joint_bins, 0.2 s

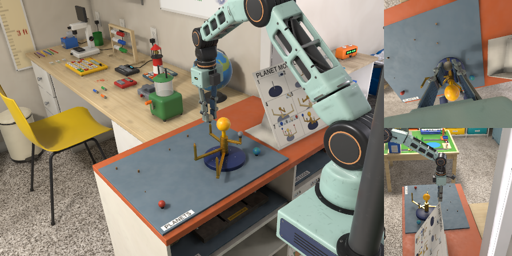R joints 1 42 -9 78 7 60 -11, 611 -64 154, 0 0 -100, 0 -100 0, 24. Torso joints 320. Camera -286 645 747, 71 -50 -49, -60 -79 -7

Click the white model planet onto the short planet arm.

129 131 129 126 129 129 127 25 128
